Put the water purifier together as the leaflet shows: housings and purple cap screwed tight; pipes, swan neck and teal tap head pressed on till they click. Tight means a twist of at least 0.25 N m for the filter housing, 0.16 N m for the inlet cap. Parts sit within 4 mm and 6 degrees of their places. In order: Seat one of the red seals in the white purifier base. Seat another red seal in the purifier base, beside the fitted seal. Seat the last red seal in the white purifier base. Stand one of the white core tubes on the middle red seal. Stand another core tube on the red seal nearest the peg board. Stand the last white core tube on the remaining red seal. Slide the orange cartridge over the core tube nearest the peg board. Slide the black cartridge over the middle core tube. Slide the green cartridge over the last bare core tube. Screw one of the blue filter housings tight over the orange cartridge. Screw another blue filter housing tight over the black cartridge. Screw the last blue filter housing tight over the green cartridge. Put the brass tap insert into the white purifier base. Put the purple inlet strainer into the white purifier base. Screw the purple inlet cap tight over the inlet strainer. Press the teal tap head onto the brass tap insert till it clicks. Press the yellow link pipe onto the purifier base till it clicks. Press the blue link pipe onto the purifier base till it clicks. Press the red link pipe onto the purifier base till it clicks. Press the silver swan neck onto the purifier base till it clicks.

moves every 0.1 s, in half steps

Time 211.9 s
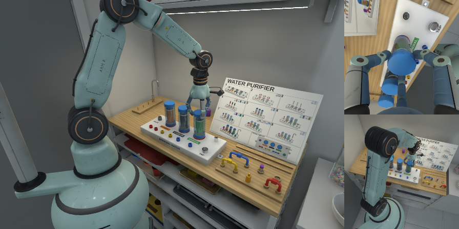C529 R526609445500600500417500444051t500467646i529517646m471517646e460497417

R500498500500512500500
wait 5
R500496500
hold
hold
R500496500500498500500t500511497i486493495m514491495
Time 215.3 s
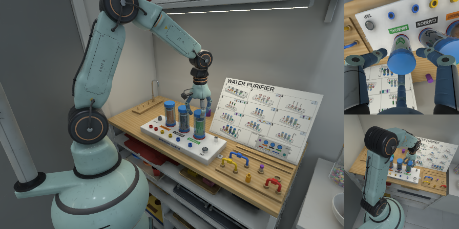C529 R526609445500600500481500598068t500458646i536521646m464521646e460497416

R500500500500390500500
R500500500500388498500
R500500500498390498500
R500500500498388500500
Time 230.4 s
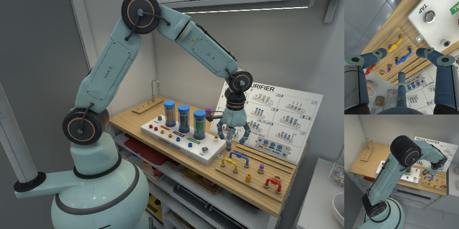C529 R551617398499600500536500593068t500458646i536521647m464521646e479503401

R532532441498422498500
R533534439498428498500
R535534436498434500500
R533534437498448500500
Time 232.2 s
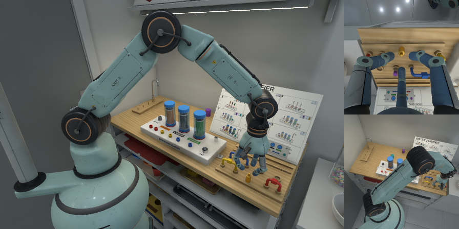C529 R562630378500600500470500595032t500476646i521512646m479512646e493514390

R500510500t500507498i490494496m510494496
R500518500t500517493i479488489m520488489
R500526500t500502500i497498499m503498499
R500532500t500495503i508504504m493504504
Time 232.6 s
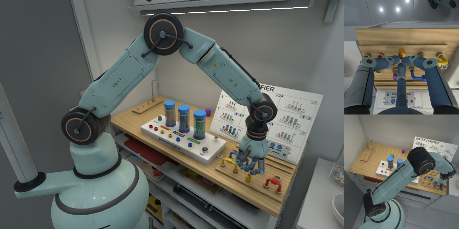C529 R562633378500600500470500595003t500487641i506503640m493503639e495516390

R500530500500498498500i513508507
R500526500
R500522500
R500514500
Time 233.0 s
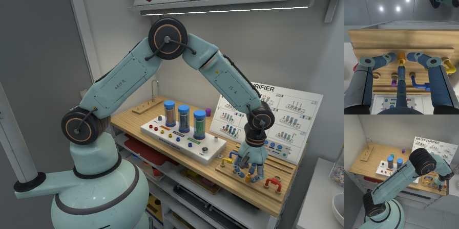C529 R562639378500600500469500595028t500478647i519511646m481511646e497519390

R500506500
hold
hold
Rt500505500i496498500m504498500
hold
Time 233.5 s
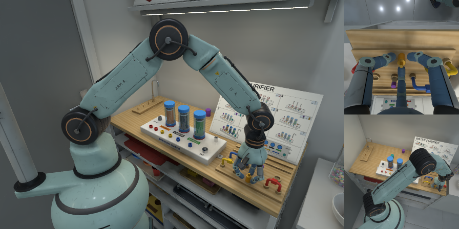C529 R562640378501600500469500595027t500478647i519511647m481511646e498519390

Rt500505500i496497500m504498500
Rt500505500i496497500m504498500
Rt500505500i496497500m504498500
Rt500505500i495498500m504498500
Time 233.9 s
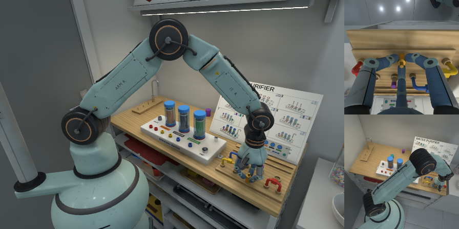C529 R562640378501600500469500595016t500485647i514508647m486508647e498519390

Rt500501500i499500500m501499500
Rt500504498i495497497m505497497
Rt500507496i491495495m509494495
Rt500509495i489493494m511494494
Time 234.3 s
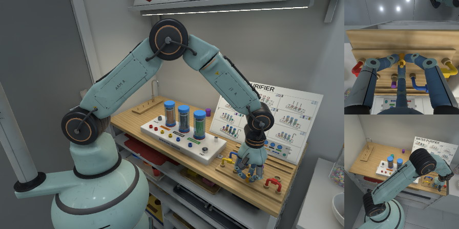C529 R562640378501600500469500595014t500485647i513508647m487508647e498519390

hold
Ri490494494
hold
hold
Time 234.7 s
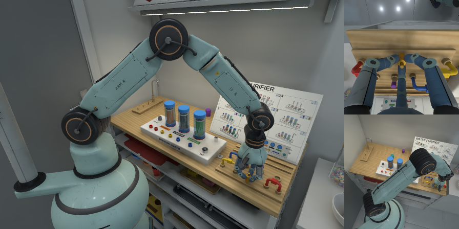C529 R562640378501600500469500595013t500486646i513507646m487508646e498519390

hold
hold
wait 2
R500494500
R500482500
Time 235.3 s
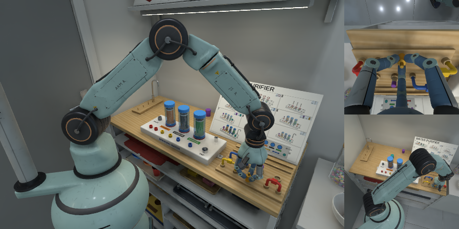C529 R562639378501600500469500595013t500486646i513507646m487508646e497519390

R491466502
R476454505
R452450517
R426454534
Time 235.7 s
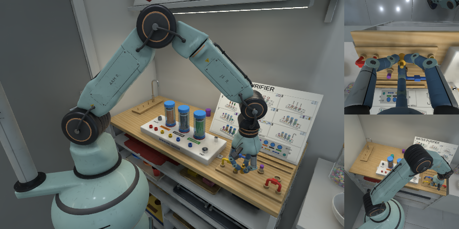C529 R554629381501600500469500595013t500486646i513507646m487508646e490511391

R414464554
R416478575
R425492591
R433504603
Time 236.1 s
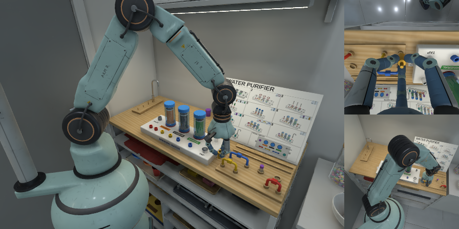C529 R537625398501600499469501595013t500486646i513507646m487508646e476501400

R446512597
R459516584
R473514564
R484510542
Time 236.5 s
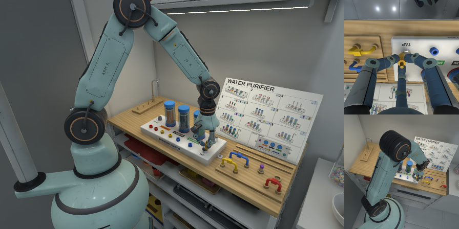C529 R529628414501600499469501595013t500486646i513507646m487508646e471500408

R491506523
hold
R500500502502500500500
hold
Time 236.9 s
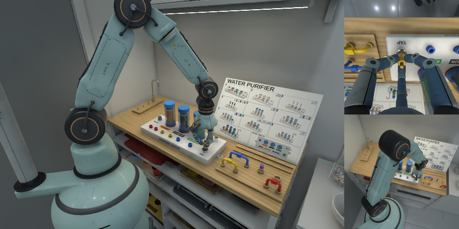C529 R528629416501600500469500595013t500486646i513507646m487508646e471500410

hold
R500500498
R501504496
R500510498t500507497m510493494
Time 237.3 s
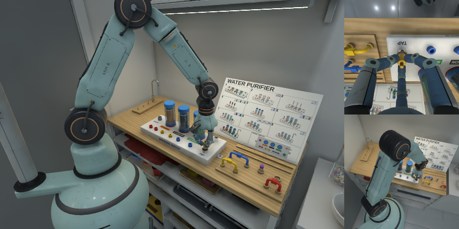C529 R528629416501600500469500595013t500486646i513507646m487508646e471500409

R500512500
R500510500
R500510500
R500512500
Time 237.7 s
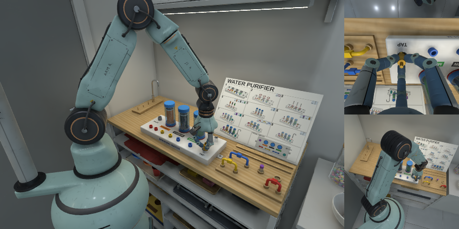C529 R528632416501600500469500595013t500486647i513507646m487507646e473501410

R500512500
R500510500
R500508500
hold
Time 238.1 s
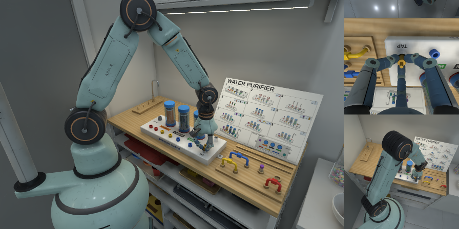C529 R528634416501600500469500595013t500486647i513507646m487507646e474502410

hold
Rt500508496i491494495m510494494
hold
Rt500506497i493495496m508496496
Rt500502499i497498499m503498499
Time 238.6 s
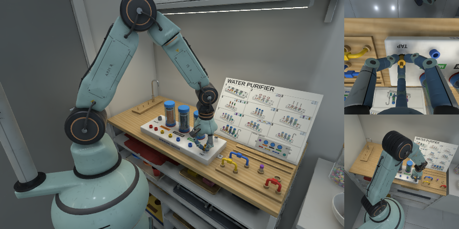C529 R528634416501600500469500595013t500486647i513507646m487507646e474502410

R500496500t500499500i501501500m499500500
R500486500t500497500i502502500m497501500
R502472498t500495500i504503500m496502500
R510458492t500489500i509506500m491506500
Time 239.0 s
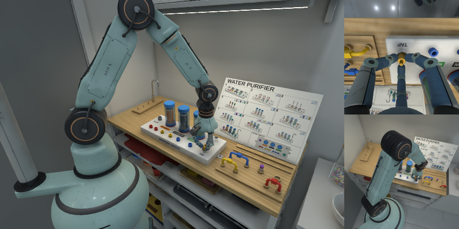C529 R528631416501600500469500595019t500482647i515508646m485508646e472501410

R524452482500498500500t500491500i508504500m493505500
R552462465500492502500t500495500i505503500
R582478447500490502500m498501500
R604496437500488500500
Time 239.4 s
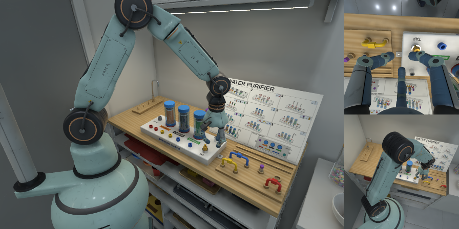C529 R539623408500600500465500594035t500474647i522513647m478513646e475501405

R611508435500488500500
R613514435498488500500
R613518437498488500500
R600522449498492498500
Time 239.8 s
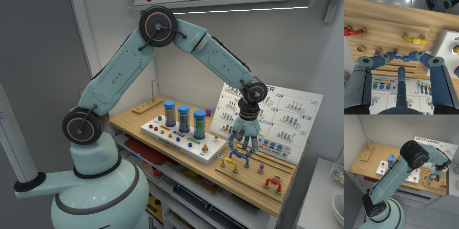C529 R564625394499600500456499590035t500474647i522513647m478513646e492514398

R584524460500494498500
R560520473
R538514485
R515506495
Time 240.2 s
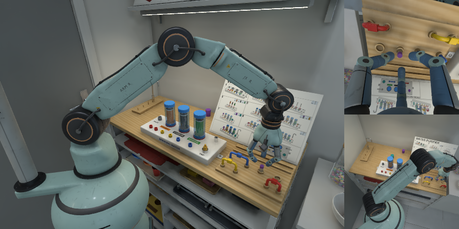C529 R578630387499600501454499589035t500474647i522513647m478513646e502525393

R504502499
hold
hold
R500506500t500506500i496498500m504498500
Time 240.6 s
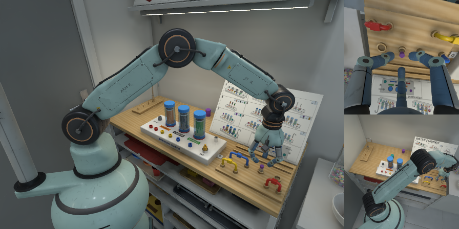C529 R578630387500600500454499589035t500475647i522513647m478513646e502525393

R500514502498498500500
R500522502i496498500
R500526502t500506500i496497500m504498500
R500524502500500498500t500505500i496497500m504498500
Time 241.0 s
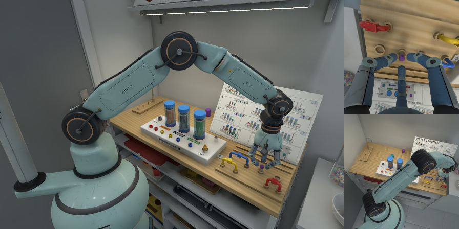C529 R578635388500600500453500588023t500482647i517510647m482510646e503527394

R500522502t500505500i496497500m504498500
R500516500t500506500i495498500m504498500
R500512500t500505500i495498500m504497500
Rt500506500i495498500m504497500
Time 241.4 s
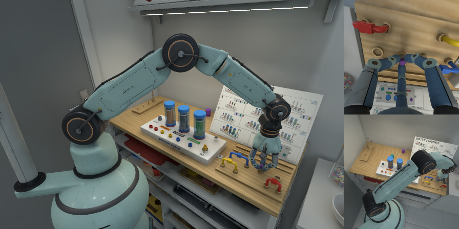C529 R578638388500600500453500588012t500488647i512507647m486508647e504528394

Rt500506500i495497500m504497500
Rt500503498i497498498m503498498
Rt500505496i493495495m508496495
Rt500508495i489493493m511494493
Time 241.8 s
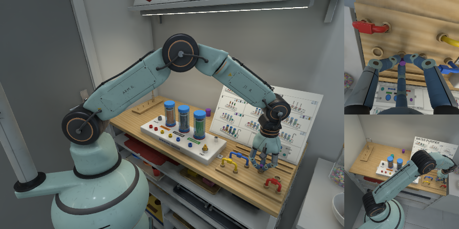C529 R578638388500600500453500588010t500489647i511507647m487507646e504528394

Ri490494494
Rt500508496m510495495
hold
hold
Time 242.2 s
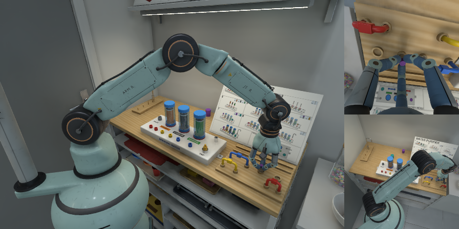C529 R578638388500600500453500588009t500490646i511507646m488507646e504528394

R500498500
R500488500
R498472502
R488448508
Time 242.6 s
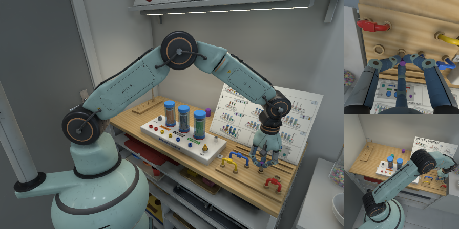C529 R578634388500600500453500588009t500490646i511507646m488507646e503527394

R470432516500502500500
R444426534500504500500
R421432547500504502500
R409444557500504502500
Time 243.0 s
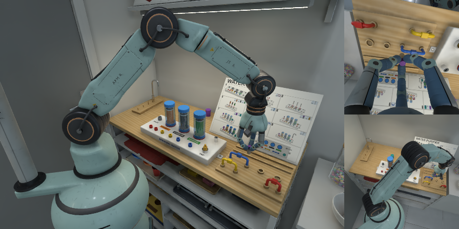C529 R564618396501600499455501589009t500490646i511507646m488507646e491513398

R404456562500506502500
R399464565500506502500
R399470565502506502500
R395476567502506502500
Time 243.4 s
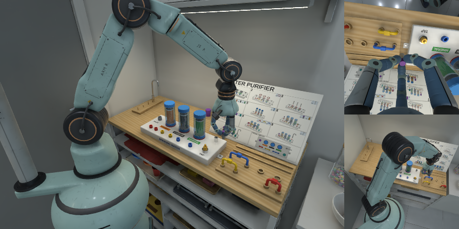C529 R545611409501600499459501591009t500490646i511507646m488507646e472499404

R397482567500506502500
R396484571502506502500
R398486571502506502500
R398488569502506502500
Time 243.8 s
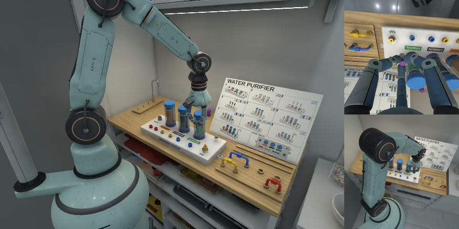C529 R520607426502600499464501593009t500490646i511507646m488507646e454492408

R396490571502506502500
R398492571502506502500
R398492573502506502500
R399494576501506504500
